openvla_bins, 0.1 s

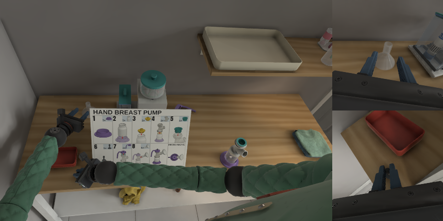R -376 268 989, -75 19 63, 36 -69 63, 11. L -418 9 1149, 23 -51 83, 95 29 -8, 46. Base. Camera 1014, 12 -63 -77

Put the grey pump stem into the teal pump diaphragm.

132 125 124 128 128 128 0 128 128 128 128 128 128 107 128 128 128
